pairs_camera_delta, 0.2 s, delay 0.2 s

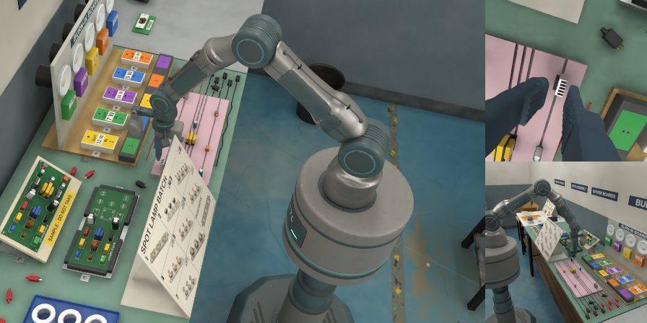R -261 -20 1968, -15 67 73, -98 -20 -2, 22. Base. Camera 1523, 15 -67 -73

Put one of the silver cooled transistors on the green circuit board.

position x=-2 y=+9 z=+7 rotation rx=+0.0 ry=+0.1 rz=+0.0 | base forward=+0 left=+0 turn_left=+0.0
